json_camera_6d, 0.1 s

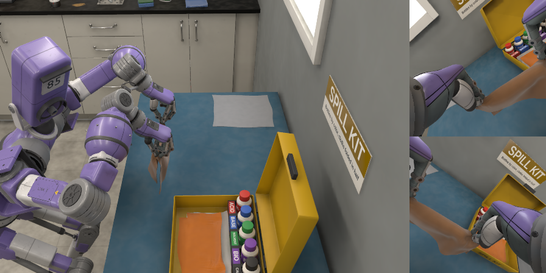R -137 52 1253, 1 78 62, 100 -1 1, 0, tips 15 35 123, 23 47 125, 6 49 122, -10 43 56. L -140 -58 1393, 1 79 62, -100 1 0, 0, tips 14 -37 123, 22 -44 123, 6 -50 125, -11 -43 56. Base. Camera 1838, 0 -78 -62
{"right": {"position": [-0.137, 0.052, 1.253], "rotation": [-0.014, -0.620, 0.784, 1.000, -0.013, 0.008], "gripper": 0.000, "thumb": [0.015, 0.035, 0.123], "index": [0.023, 0.047, 0.125], "middle": [0.006, 0.049, 0.122], "ring": [-0.010, 0.043, 0.056]}, "left": {"position": [-0.140, -0.058, 1.393], "rotation": [0.010, 0.619, -0.785, -1.000, 0.012, -0.003], "gripper": 0.000, "thumb": [0.014, -0.037, 0.123], "index": [0.022, -0.044, 0.123], "middle": [0.006, -0.050, 0.125], "ring": [-0.011, -0.043, 0.056]}, "base": [0.000, 0.000, 0.000]}

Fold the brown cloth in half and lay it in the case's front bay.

{"right": {"position": [-0.137, 0.051, 1.253], "rotation": [-0.014, -0.620, 0.784, 1.000, -0.013, 0.007], "gripper": 0.000, "thumb": [0.017, 0.051, 0.117], "index": [0.020, 0.037, 0.120], "middle": [0.006, 0.046, 0.120], "ring": [-0.010, 0.043, 0.056]}, "left": {"position": [-0.140, -0.059, 1.394], "rotation": [0.010, 0.619, -0.785, -1.000, 0.012, -0.003], "gripper": 0.000, "thumb": [0.017, -0.053, 0.117], "index": [0.020, -0.037, 0.120], "middle": [0.005, -0.041, 0.120], "ring": [-0.011, -0.043, 0.056]}, "base": [0.000, -0.035, 0.002]}
